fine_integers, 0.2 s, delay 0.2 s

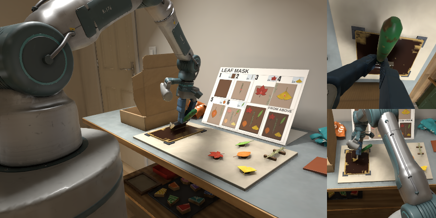R 683 47 867, -5 15 -99, -88 46 11, 13. Base. Camera -199 -444 1176, 81 54 -25, 54 -84 -6
68313,4707,86664,-15974,26510,2423,1302,0,0,0

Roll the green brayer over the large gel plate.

66313,-1354,86632,-16005,26575,2363,370,2,5,0
